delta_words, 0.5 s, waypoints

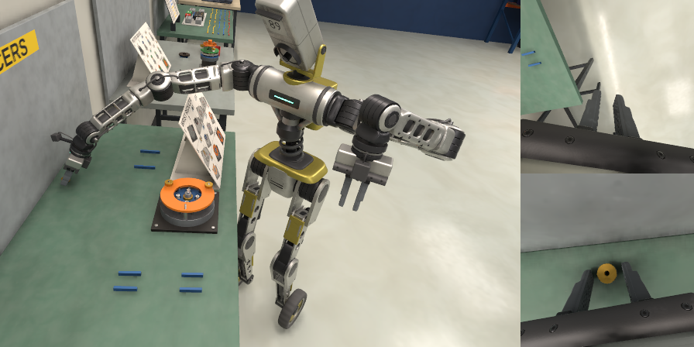R -598 806 1028, -47 88 -9, -19 0 98, 44. L 257 471 609, -4 99 -11, 93 0 -38, 20. Base. Camera 824, 7 56 82, 99 -12 0

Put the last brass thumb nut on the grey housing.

R near 1 tipaway 0 close 40 L right 0 B500500500
